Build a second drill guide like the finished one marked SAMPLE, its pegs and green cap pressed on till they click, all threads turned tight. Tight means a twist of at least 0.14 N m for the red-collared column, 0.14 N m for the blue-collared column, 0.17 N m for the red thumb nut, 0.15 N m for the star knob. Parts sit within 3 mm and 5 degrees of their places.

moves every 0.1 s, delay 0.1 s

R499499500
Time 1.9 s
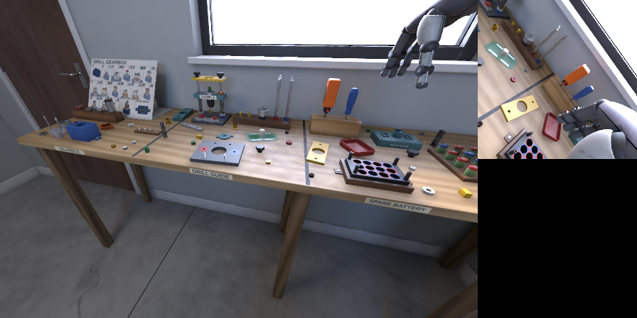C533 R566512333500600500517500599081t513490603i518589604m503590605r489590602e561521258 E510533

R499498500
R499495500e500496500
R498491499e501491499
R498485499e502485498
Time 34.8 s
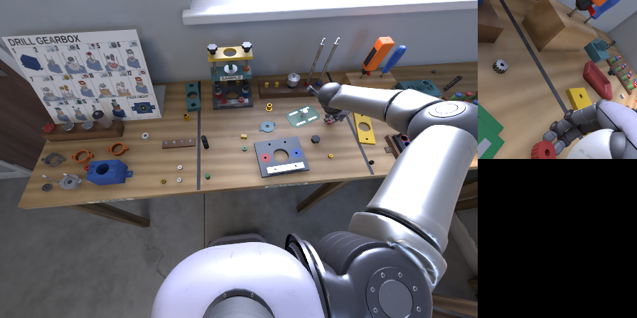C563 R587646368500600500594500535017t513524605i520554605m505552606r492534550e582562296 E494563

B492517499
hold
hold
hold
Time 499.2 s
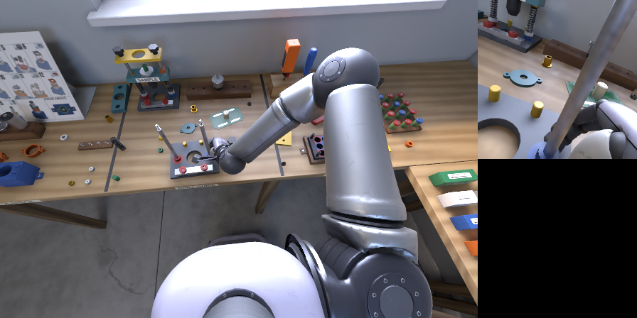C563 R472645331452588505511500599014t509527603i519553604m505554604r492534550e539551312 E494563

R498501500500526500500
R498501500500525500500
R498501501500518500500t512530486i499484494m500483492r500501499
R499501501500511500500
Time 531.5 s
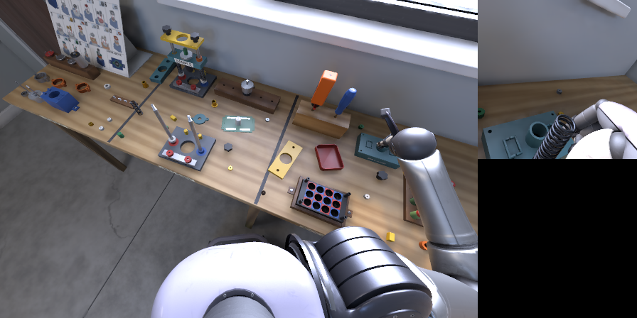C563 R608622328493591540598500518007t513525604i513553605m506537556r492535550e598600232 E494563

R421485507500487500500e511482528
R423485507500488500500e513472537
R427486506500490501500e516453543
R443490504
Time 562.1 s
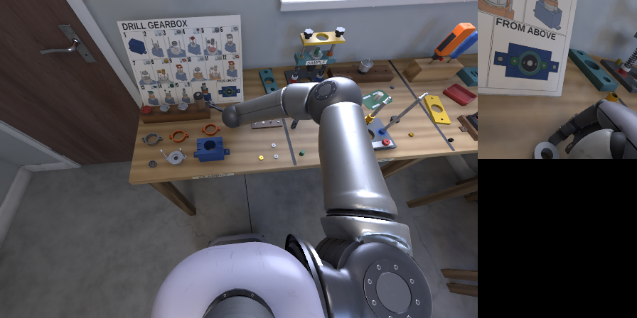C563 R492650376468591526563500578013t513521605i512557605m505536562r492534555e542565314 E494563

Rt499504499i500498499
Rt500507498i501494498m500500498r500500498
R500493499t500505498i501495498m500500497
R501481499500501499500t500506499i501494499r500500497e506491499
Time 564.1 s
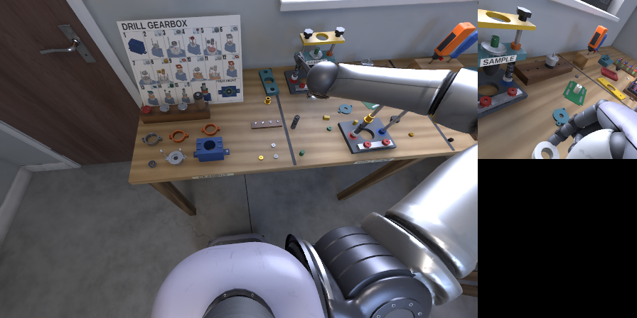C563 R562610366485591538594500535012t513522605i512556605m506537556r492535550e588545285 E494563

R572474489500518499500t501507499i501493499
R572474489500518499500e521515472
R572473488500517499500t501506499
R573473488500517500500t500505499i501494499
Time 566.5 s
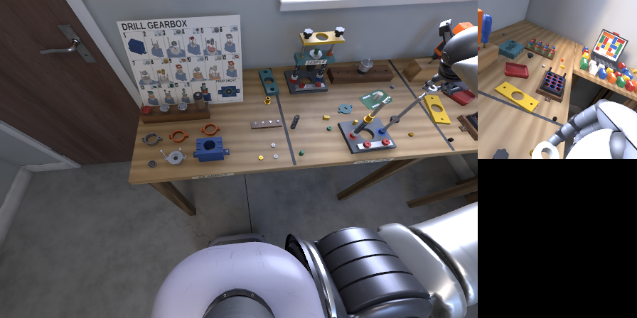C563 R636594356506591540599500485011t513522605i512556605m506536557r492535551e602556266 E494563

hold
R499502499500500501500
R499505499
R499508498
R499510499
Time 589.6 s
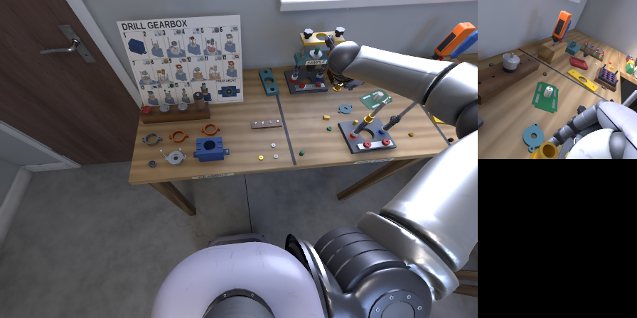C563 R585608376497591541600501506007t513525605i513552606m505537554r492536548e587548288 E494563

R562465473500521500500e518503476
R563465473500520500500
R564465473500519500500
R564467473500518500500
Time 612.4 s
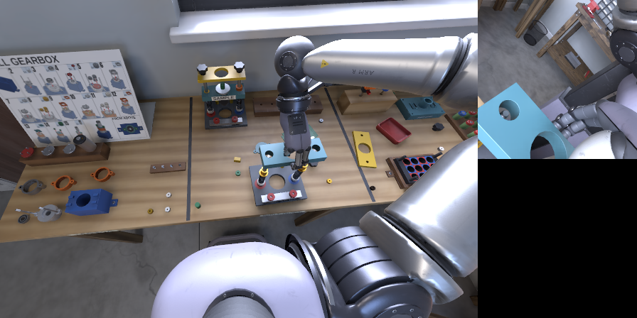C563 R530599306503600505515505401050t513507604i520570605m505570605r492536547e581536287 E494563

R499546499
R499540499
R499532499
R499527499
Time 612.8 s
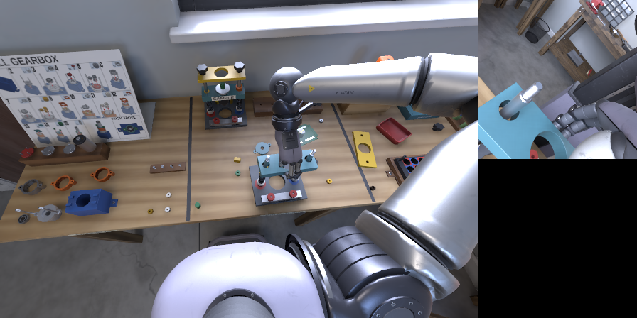C563 R530613305503600505514504401050t513507604i520570605m505570605r492536547e580540291 E494563

R499517499
R499509499
hold
hold
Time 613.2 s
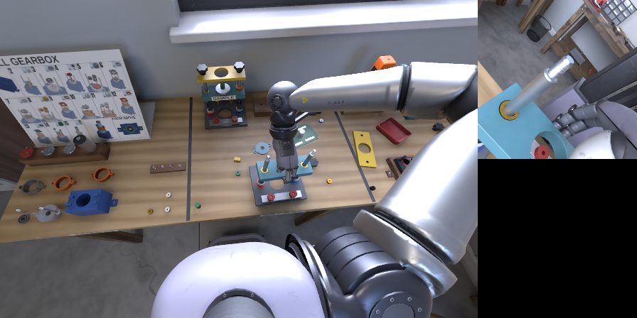C563 R530620305503600505515505401050t513507604i520570605m505570605r492536547e579543293 E494563

hold
Rt501523497i499488499m500489498
Rt500508500i499496500m500496500
Rt500499500i500501500m500501500
Rt500498500i500502500m500502500
Rt500497500i500503500m500503500
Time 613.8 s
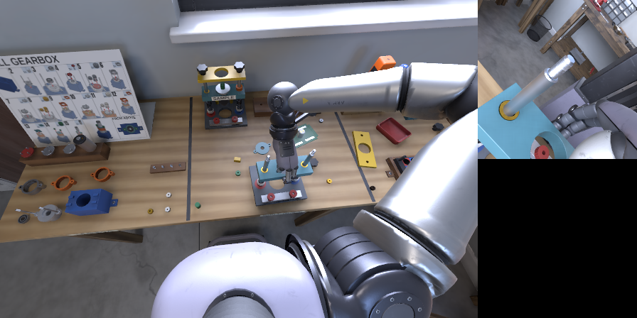C563 R530620305503600505515505401054t512504604i520571605m505571606r492536547e579543293 E494563

Rt500497500i500504500m500504500
Rt500491500i500510500m500511500r500499504
Rt500493500m500509500r500498505
Rt500496500r500498506
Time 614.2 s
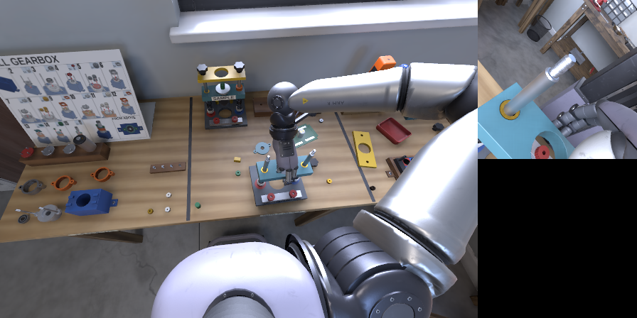C563 R530620305503600505515505401063t512500605i520576606m505576606r492536548e579543293 E494563

Rr500499505
R499498500
R500489500t500501500r500500502
R500479503
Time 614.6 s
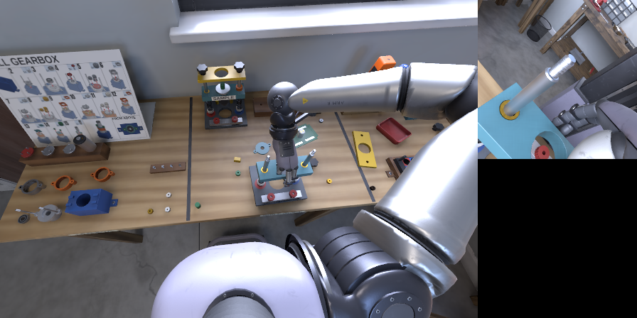C563 R530620305503600505515505401073t512496604i520582605m505582606r492534554e579543293 E494563

R502475514500499500500
R504477528500497500500
R508483546500493500500
R511488560500489500500
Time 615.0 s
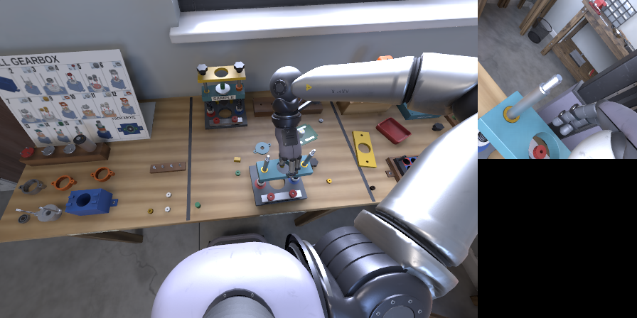C563 R531613311503600505516505401072t512497605i520582605m505582606r492534555e579541292 E494563

R513494568500482500500
R513497570500476500500
R513499567500470500500
R512500562499466499500
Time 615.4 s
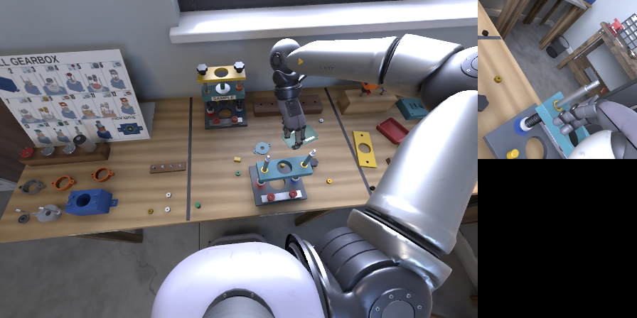C563 R536611332501600505535504406072t512497604i520582605m505582606r492534555e571542298 E494563

R511501557499462499500e465505518
R510501552499459499500e468504515
R509501548500456499500
R509500545500454499500
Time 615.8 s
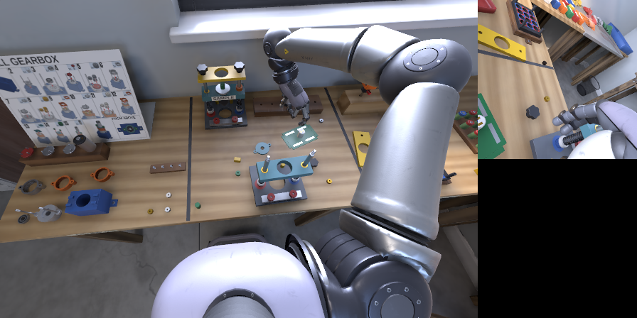C563 R540612350499600504569503428072t512497604i520582605m505582606r492534555e560544305 E494563

R508500543500453499500
R508501541499452499500
R507501540499451499500
R507501538500450499500
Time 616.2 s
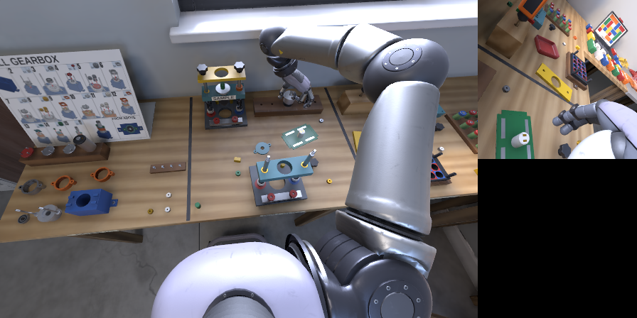C563 R542612364498600502596503471072t512497604i520582605m505582606r492534555e555545307 E494563

R507502537500450499500
R507502537500451499500
R506504537500451498500
R506505537501452498500
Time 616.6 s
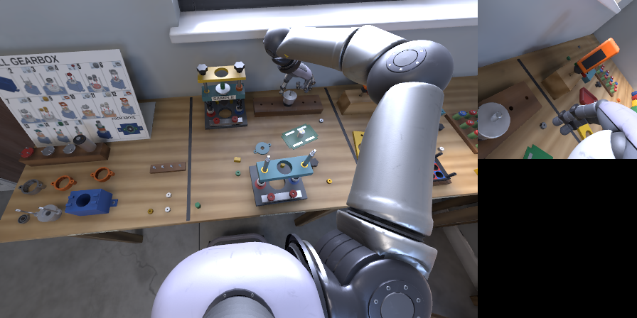C563 R545613376498600500597502524072t512497604i520582605m505582606r492534555e557545306 E494563

R506509537501454498500
R506512534501458499500
R505518526501467499500
R503521517501477500500
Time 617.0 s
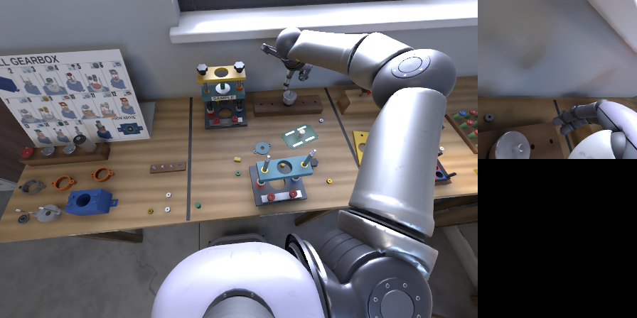C563 R547616387500600499574501567072t512497604i520582605m505582606r492534555e560548306 E494563

R501518508501487500500
hold
hold
R499500499500499500500
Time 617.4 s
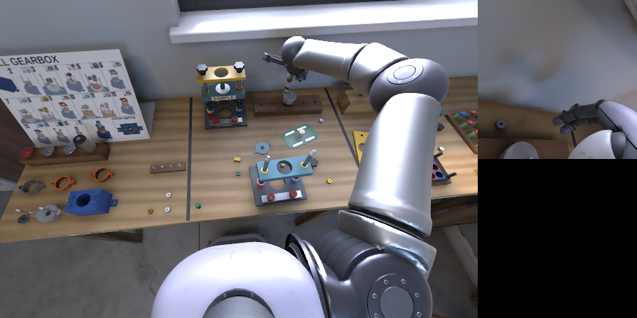C563 R548622391500600500563500577072t512497604i520582605m505582606r492534555e562552307 E494563

hold
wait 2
R500507498t500502500i500498500m500498500
R502515498t500507501i499497501m500497500
R502524498t500502500i500498500m500498500
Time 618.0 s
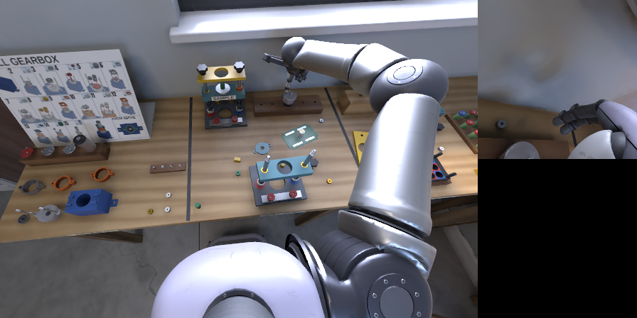C563 R548622391500600500563500578071t512497605i520581606m505582606r492534555e562552307 E494563

R501528498t500509501i500496501m500496500
R500526499t500498499i500500499m500500499
R499522498
R499513499t500495499m500502500
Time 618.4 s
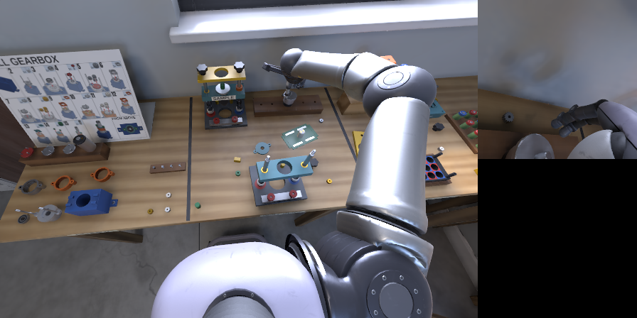C563 R548630390500600500563500578061t512504605i520578606m505578605r492534555e562556308 E494563

hold
hold
hold
hold
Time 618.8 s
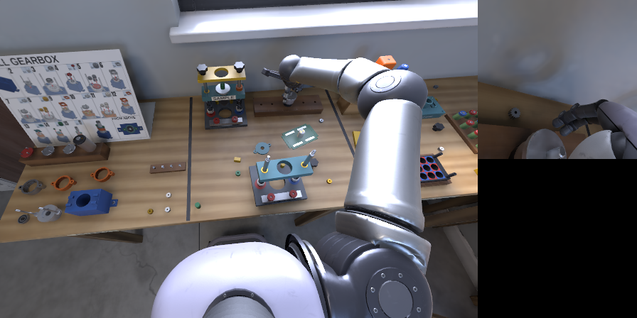C563 R548634391500600500563500578068t512499604i520579605m505580605r492534555e561558308 E494563

Rt500506500i500494500m500495500
hold
Rt500506500i500494500m500495500
Rt500506500i500494500m500495500
Rt500506500i500494500m500495500
Rt500505500i500494500m500495500
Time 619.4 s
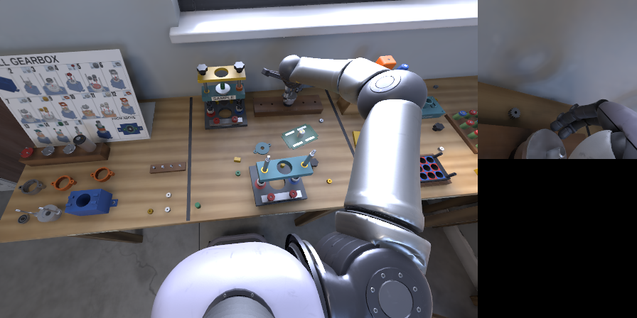C563 R548634391500600500563500578055t513506604i520572605m505574605r492534555e561558308 E494563

Rt500500501i500495500m500495500
Rt500499500i500495500m500495500
Ri500501500m500495500
Rt500499500i500501500m500495500
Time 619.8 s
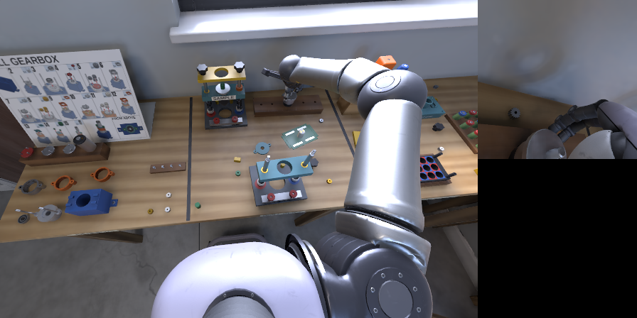C563 R548634391500600500563500578048t512507605i520567605m505568605r492534555e561558308 E494563

Rt501508500i500496500m500497499
Rt502525496i499487498m500490497r500500498
Rt503540489i498480496m500483494
Rt503542487i498479495m500480493r500500497
R499496499t504542485i498476494m500477492
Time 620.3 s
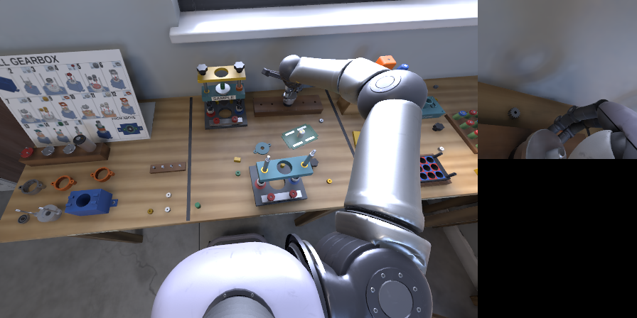C563 R548634391500600500563500578044t513510604i520565605m505566605r492534554e561558308 E494563

R499490499r500500498
R499483499r500500498
R499477499r500500498
R499474497501501500500
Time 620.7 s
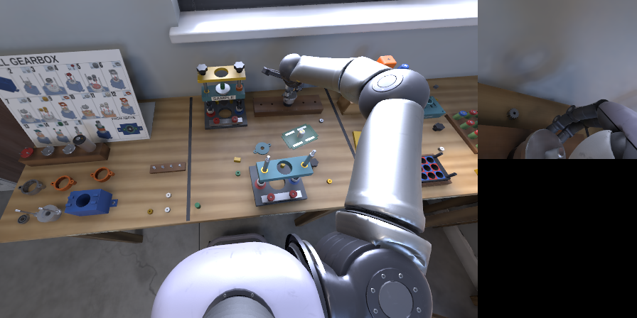C563 R548632390500600499563500578042t512510605i522564605m506566605r492534551e561557308 E494563

R498471495500503500500t505542485r500500498
R497468488500509500500
R494466477500516500500
R492467464500523500500r500501499
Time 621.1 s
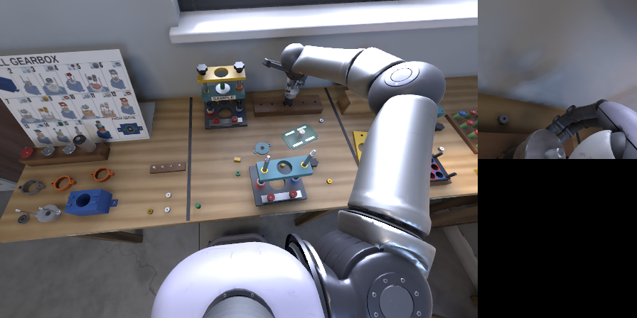C563 R548624389500600500565500576042t512510605i522564605m506566605r492534549e562552306 E494563

R490469454500530500500
R489471449500535500500
R489474448500539499500
R488477449500541499500t506542485r500501499
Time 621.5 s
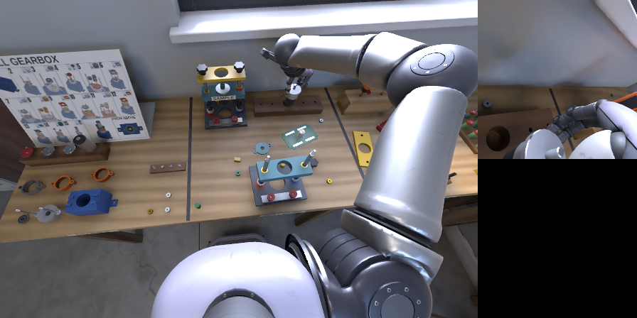C563 R546615377499600500584501554042t512510605i522564605m506566605r492535548e563544303 E494563

R488479450500543499500
R488480451500543500500
R489480451499544500500
R489481451499544500500
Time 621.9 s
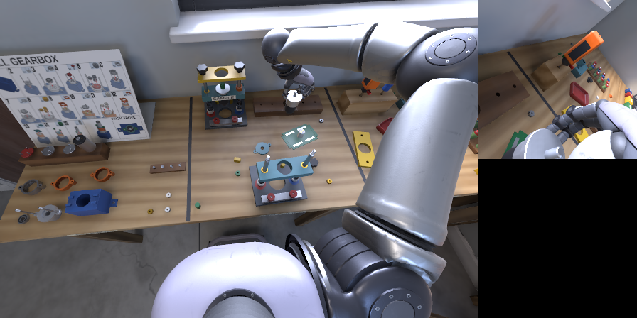C563 R542608362500600501599500511042t514510605i522564605m506565605r492536547e562539301 E494563

R489481452499544500500e495485493
R489481452500544500500e499486492
R489481452500545500500e504488491
R489481451499545500500
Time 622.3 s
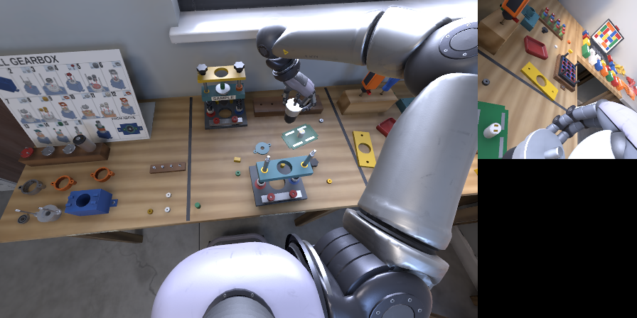C563 R539603347499600501593501465042t514510605i522564605m506565605r492536547e561534299 E494563

R489481451499544500500
R488482449499543500500
R487482448499542500500
R487482446499541500500
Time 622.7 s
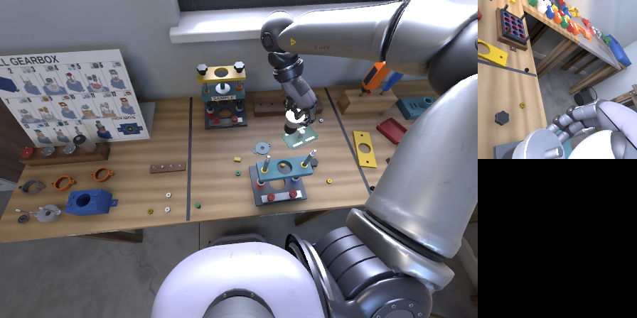C563 R536598332500600502567501425042t514510605i522564605m506565605r492536547e565531295 E494563

R487483444499539500500
R487488445499535500500
R488494451499529500500
R490504462499521500500
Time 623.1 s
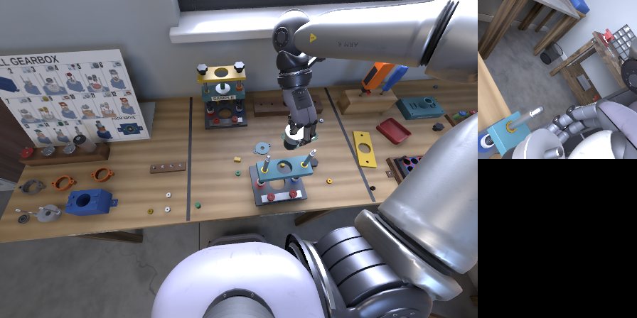C563 R533593316501600501530501405042t514510605i522564605m506565605r492536547e572527288 E494563

R493515476499513500500
R496518487500507500500
R498514495
hold
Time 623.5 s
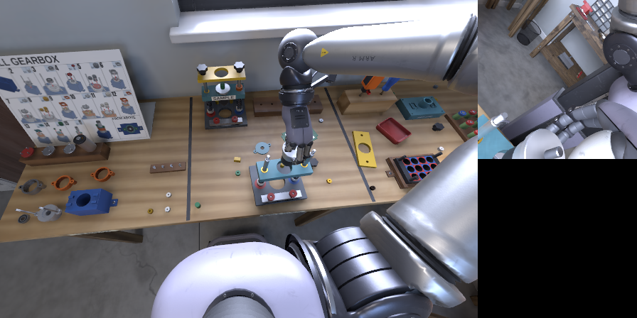C563 R531596306501600501512501401042t514510605i522564605m506565605r492536547e576528284 E494563

hold
hold
hold
R498499499499500500500
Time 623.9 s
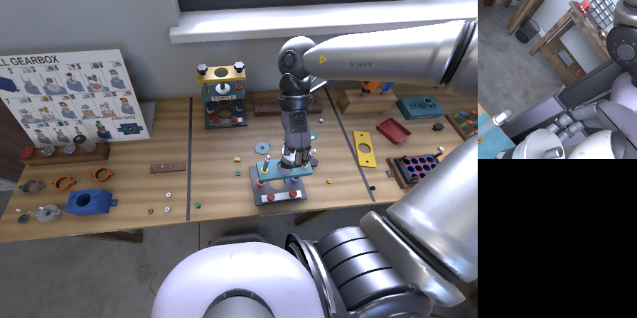C563 R531598306501600501511501401042t514510605i522564605m506565605r492536547e576528284 E494563

R498500499498500501500
R498501499t503543485i496477493m499479493r500501500
R498502499498500501500
R498503499498500501500
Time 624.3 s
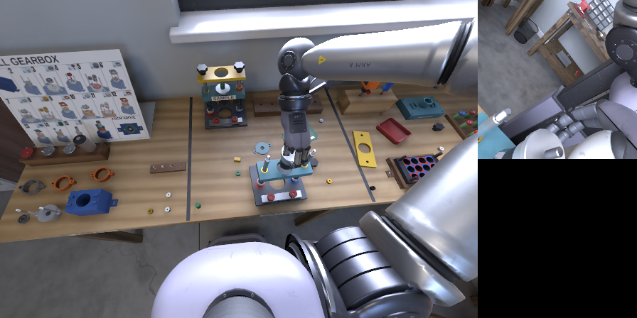C563 R530599306500600499511499401042t514510605i521564605m506565605r492536547e576528285 E494563

R498506499
R499510499
R499515499
R499520498
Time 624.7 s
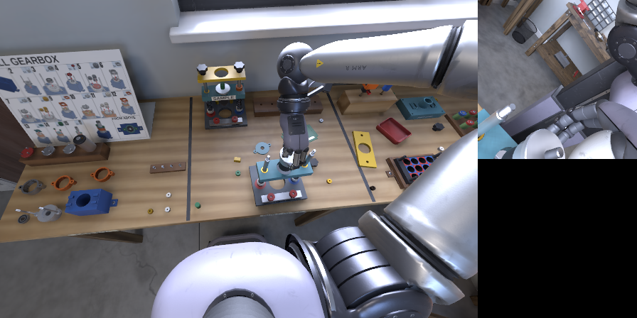C563 R530601306499600498511498401042t513510605i521564605m505565605r492536547e576529286 E494563

R499524499
R499526499
R499525499
R499525499
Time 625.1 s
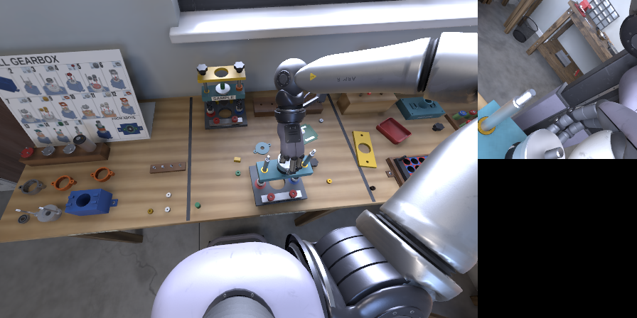C563 R530609305499600497511498401042t513510605i521564605m505565605r492536547e575532289 E494563

R499523499
R499516499
hold
hold
